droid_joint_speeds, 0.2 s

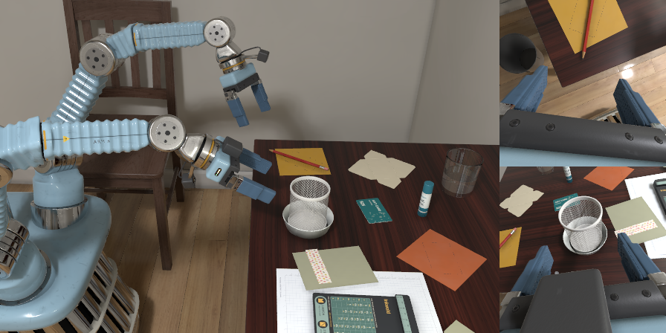R joints 7 12 23 91 -54 28 35, 665 -207 120, 87 6 -49, 7 -100 0, 94. L joints -32 29 -28 58 6 72 153, 634 133 95, 40 -25 -88, -52 -85 1, 94. Torso joints 230. Camera 655 -1083 717, -2 84 -54, 100 3 1

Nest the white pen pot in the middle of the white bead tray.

[0.02, -0.16, 0.02, 0.11, 0.11, 0.02, -0.06, 0.00, 0.00, 0.00, 0.00, 0.00, 0.00, 0.00, 0.00, 0.00, 0.000]
